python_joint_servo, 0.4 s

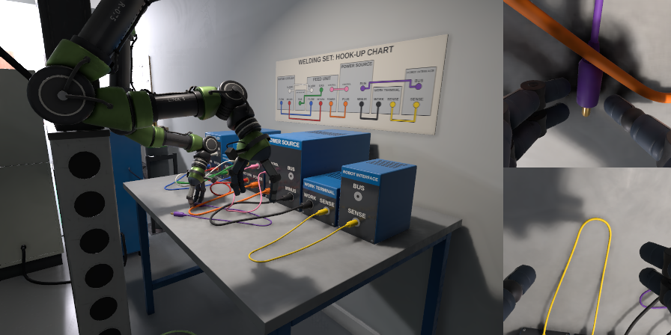R joints 2 -43 137 -37 -78 -106, 230 -289 1001, 6 2 -100, -30 95 0, 85, tips 0 -51 145, 12 50 146, -12 50 147. L joints 1 -14 89 18 -110 43, 279 213 818, -7 14 -99, -77 -64 -3, 27, tips 0 23 145, 12 -22 146, -12 -22 147. Torso joints 794. Base. Camera -178 -875 1230, 55 81 -22, 83 -56 0
right.servo_j([0.044, -0.748, 2.396, -0.643, -1.368, -1.851])
right.gripper.move(0.085)
right.move_thumb(0.000, -0.051, 0.145)
right.move_index(0.012, 0.050, 0.146)
right.move_middle(-0.012, 0.050, 0.147)
left.servo_j([0.024, -0.240, 1.559, 0.316, -1.924, 0.742])
left.gripper.move(0.027)
left.move_thumb(0.000, 0.023, 0.145)
left.move_index(0.012, -0.022, 0.146)
left.move_middle(-0.012, -0.022, 0.147)
torso.move(0.794)
base.move(0.000, 0.000, 0.000)

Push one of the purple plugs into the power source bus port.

right.move_thumb(0.000, -0.052, 0.145)
right.move_middle(-0.012, 0.050, 0.146)
left.servo_j([-0.032, -0.206, 1.527, 0.350, -1.907, 0.796])
left.gripper.move(0.029)
left.move_thumb(0.000, 0.023, 0.146)
left.move_index(0.012, -0.022, 0.147)
